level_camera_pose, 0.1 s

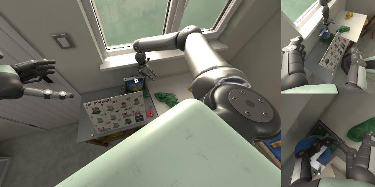R 41 624 619, 18 96 23, 87 -4 -50, 20, tips 0 -21 144, 23 95 136, 0 17 146, -23 96 135. L -291 252 220, 53 59 61, 65 18 -74, 126, tips 0 76 145, 23 -74 147, 0 -74 147, -23 -74 147. Base. Camera 837, 0 84 55, 100 0 0
R510656405518596523587496450020t500500500i500500500m500500500r500500500 L427563305553559561565518426126t500500500i500500500m500500500r500500500 B500500500

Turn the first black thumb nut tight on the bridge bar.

R510656405533593518559495419005t500519493i500494504m500473487r500493505 L427563305553558561565518426126
